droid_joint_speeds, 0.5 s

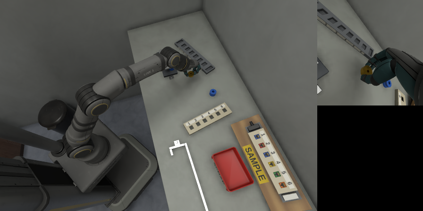R joints 19 33 7 70 -15 41 19, 630 -148 854, 1 0 -100, 91 -41 0, 21, tips 12 22 104, 18 55 105, 4 56 105. Torso joints 359. Base. Camera 211 -415 1536, 25 36 -90, 66 -75 -12

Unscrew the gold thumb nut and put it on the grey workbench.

[-0.01, 0.04, -0.03, 0.11, -0.02, -0.15, 0.04, 0.91, 0.003, 0.000, 0.000, 0.000, 0.000, 0.000, 0.000, 0.000, 0.000, 0.000, 0.000, 0.000, 0.000]
